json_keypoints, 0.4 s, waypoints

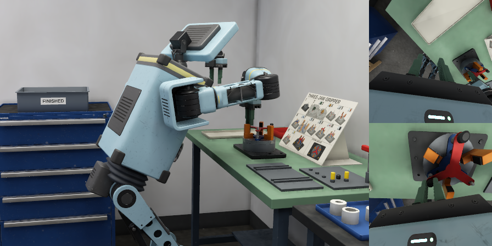R 486 39 135, 0 0 -100, 12 -99 0, 15. L 456 359 307, 0 0 -100, 49 -87 0, 38. Base. Camera -570 -1829 487, 36 92 -17, 93 -36 1
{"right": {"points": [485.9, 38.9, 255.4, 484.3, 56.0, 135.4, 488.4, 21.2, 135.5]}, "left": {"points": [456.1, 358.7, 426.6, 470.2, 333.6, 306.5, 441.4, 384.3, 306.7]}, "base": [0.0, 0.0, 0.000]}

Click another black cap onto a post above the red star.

{"right": {"points": [485.9, 38.9, 258.4, 483.4, 63.4, 138.4, 489.2, 13.7, 138.5]}, "left": {"points": [455.5, 358.8, 426.4, 469.7, 333.7, 306.4, 440.9, 384.4, 306.5]}, "base": [-0.1, 0.0, 0.000]}
